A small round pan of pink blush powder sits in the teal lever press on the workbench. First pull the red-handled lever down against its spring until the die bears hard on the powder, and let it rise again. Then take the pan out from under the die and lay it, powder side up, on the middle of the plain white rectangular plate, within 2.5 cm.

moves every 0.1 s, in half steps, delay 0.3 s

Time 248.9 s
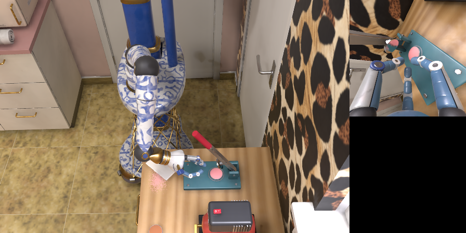C552 R506827434588547499453588500018t500483646i515508647m486509646e458735487

Rt500516490i510506500m489506500
Ri511506500m489506500
Ri511506501m488506501
Ri511506500m490506500
Rm493504500
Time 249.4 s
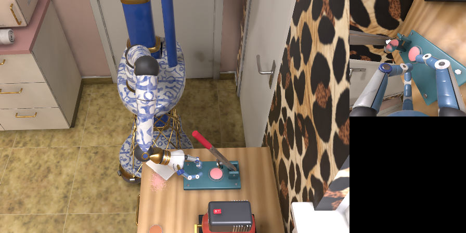C552 R507827434588547499453588500036t500508635i530517647m470518646e458735487

Rt500501497
hold
hold
R516508501t500501498
R536518500t500501498
R551526499t500501498e531522495
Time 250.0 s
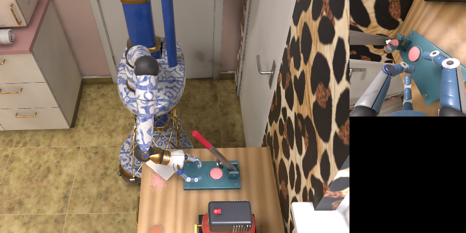C552 R507827434588547499453588500050t500510632i539522647m461522647e458735487

R555530499t500501497
R554528500t500501497
R542526499
R531520500
R520512499
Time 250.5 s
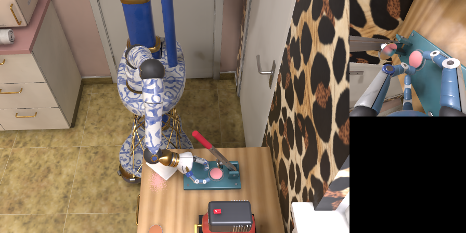C552 R518833434588547500453588500051t500511629i539522647m461522647e465740486

R509504500
hold
Rt500500501
Rm499502500
Rt500500501i491495500
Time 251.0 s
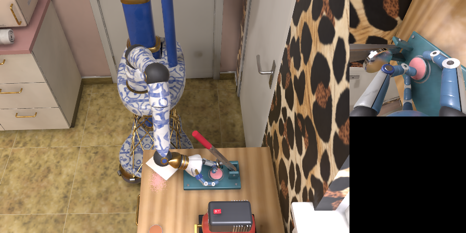C552 R524836434588547499453588500051t500512627i539522647m461522646e467743485

Ri489494500m511495500
Rt500501498
Rt500500498
Rt500500498i491496499
Ri486495498
Rt500500499
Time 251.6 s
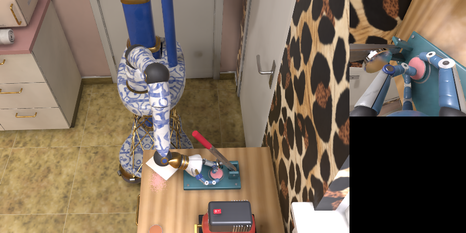C552 R524836434588547499453588500043t500512627i533517647m466519647e467743485

Ri488498498
Ri491500498m509498499
Ri492501498m510497498
hold
hold
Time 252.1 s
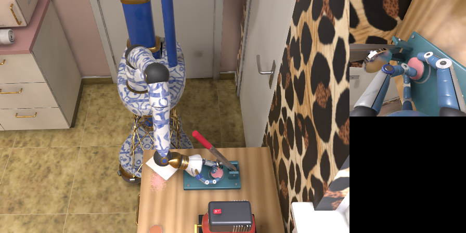C552 R524836434588547499453588500041t500512625i530515648m464518648e467743485

R487486500
R470472502
R441462503
R415460505
R400466510e461472506
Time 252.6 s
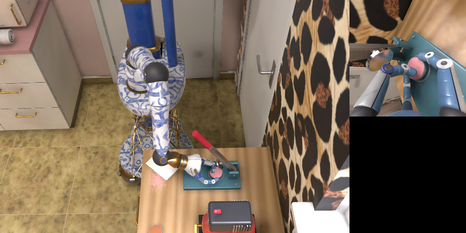C552 R521834434588547499453588500042t500512625i531516648m464518647e465740486

R399474517
R399484526
R396492534
R398498538
R401502539e461496497
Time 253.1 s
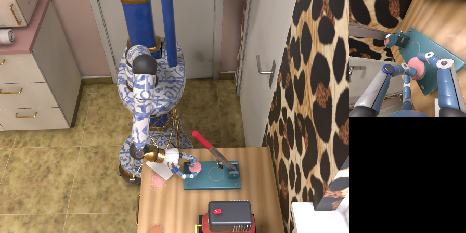C552 R493826438588547498453588500042t500512625i531516648m464518647e454732488

R411512536e466506490
R422524532
R443530524
R465528515
R484516508
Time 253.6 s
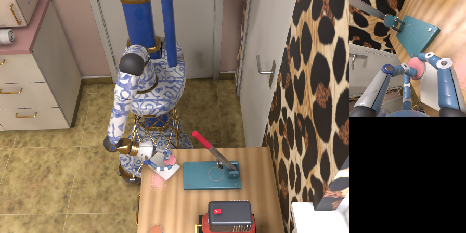C552 R469829447588547498453588500042t500512625i531516648m464518647e443732486

hold
R498500501
R500500500
R500502500
R500510500
R500522500t500500501
